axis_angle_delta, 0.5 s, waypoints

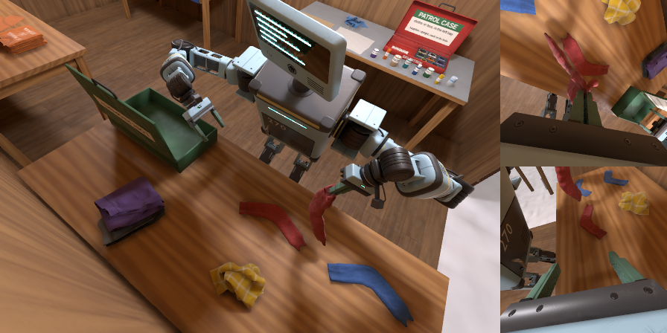R 346 -212 248, 0 77 -64, 100 -2 -3, 90. L 330 286 298, 14 -39 -91, 38 -83 41, 4. Base. Camera 846 219 941, -53 -26 -81, -57 81 11

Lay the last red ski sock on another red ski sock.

left position: 0.4 0.0 -0.2; rotation: -0.03 -0.04 -1.00 10.6; gripper: 0.0
